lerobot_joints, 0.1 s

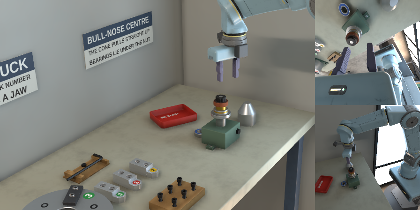R joints -17 23 -37 90 -10 85 159, 548 -75 196, 0 0 -100, -43 -90 0, 42. Torso joints 423. Camera -92 1119 680, 56 -73 -39, -80 -59 -5
{"j1.pos": -17.3, "j2.pos": 23.4, "j3.pos": -36.6, "j4.pos": 89.8, "j5.pos": -10.2, "j6.pos": 84.8, "j7.pos": 159.4, "grip.pos": 58, "t1.pos": 422.9}

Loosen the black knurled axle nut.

{"j1.pos": -24.0, "j2.pos": 24.4, "j3.pos": -42.9, "j4.pos": 91.0, "j5.pos": -7.6, "j6.pos": 85.3, "j7.pos": 170.5, "grip.pos": 58, "t1.pos": 424.2}
